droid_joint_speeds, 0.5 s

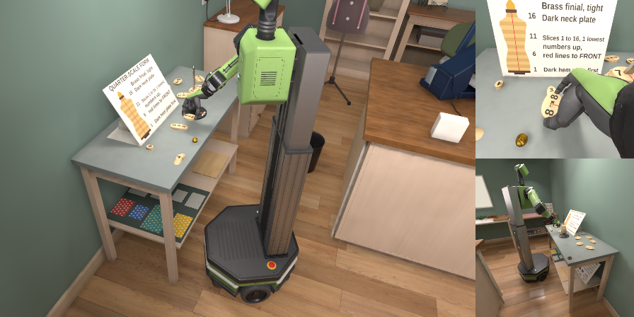R joints -49 61 133 -48 114, 309 -294 870, 24 43 -87, 72 -68 -13, 39, tips 15 10 124, 15 84 125, 6 44 63, -10 43 56. Torso joints 751. Base. Camera 342 1166 1811, -15 -76 -64, -99 14 6

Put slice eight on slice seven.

[0.24, -0.17, 0.22, -0.80, 0.28, 0.75, 0.000, 0.000, 0.000, 0.000, 0.000, 0.000, 0.000, 0.000, 0.000, 0.000, 0.000, 0.000, 0.000, 0.000, 0.000, 0.000]
